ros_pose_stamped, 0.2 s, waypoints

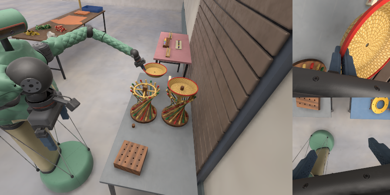R 495 -548 1447, 0 0 -100, 0 -100 0, 110. L 874 553 1015, 52 -1 -85, 85 -3 52, 4. Base. Camera 728 -871 1868, 10 75 -66, 100 -8 5
right_pose: {position: {x: 0.4945, y: -0.5485, z: 1.4474}, orientation: {x: -1.000, y: 0.000, z: 0.001, w: 0.000}}
right_gripper: {position: 0.1100}
left_pose: {position: {x: 0.8739, y: 0.5532, z: 1.0152}, orientation: {x: 0.692, y: 0.670, z: 0.189, w: 0.193}}
left_gripper: {position: 0.0040}
base: {forward: 0.0000, left: 0.0000, turn_left: 0.000}

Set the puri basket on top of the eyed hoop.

right_pose: {position: {x: 0.4954, y: -0.5490, z: 1.4468}, orientation: {x: -1.000, y: 0.000, z: 0.001, w: 0.001}}
left_pose: {position: {x: 0.8653, y: 0.5172, z: 1.0625}, orientation: {x: 0.743, y: 0.610, z: 0.174, w: 0.213}}
left_gripper: {position: 0.0000}
